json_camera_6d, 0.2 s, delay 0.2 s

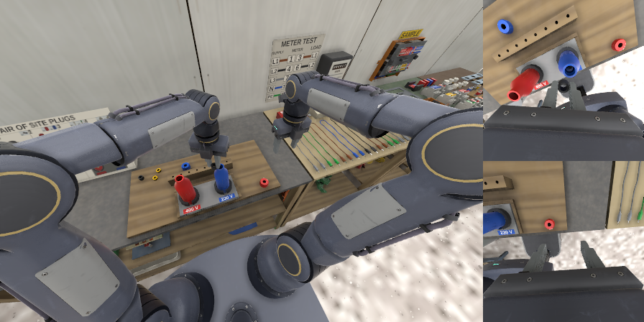R 158 -51 587, 0 62 78, 94 -27 21, 63. L -97 9 562, 0 63 78, 98 15 -11, 20. Base. Camera 677, 0 -62 -78
{"right": {"position": [0.158, -0.051, 0.587], "rotation": [-0.343, -0.736, 0.583, 0.939, -0.270, 0.211], "gripper": 0.063}, "left": {"position": [-0.097, 0.009, 0.562], "rotation": [0.184, -0.766, 0.616, 0.983, 0.146, -0.112], "gripper": 0.020}, "base": [0.000, 0.000, 0.000]}

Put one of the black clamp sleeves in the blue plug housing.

{"right": {"position": [0.158, -0.051, 0.587], "rotation": [-0.343, -0.736, 0.584, 0.939, -0.270, 0.212], "gripper": 0.063}, "left": {"position": [-0.082, -0.005, 0.574], "rotation": [0.173, -0.773, 0.610, 0.985, 0.138, -0.104], "gripper": 0.000}, "base": [0.000, 0.000, 0.000]}
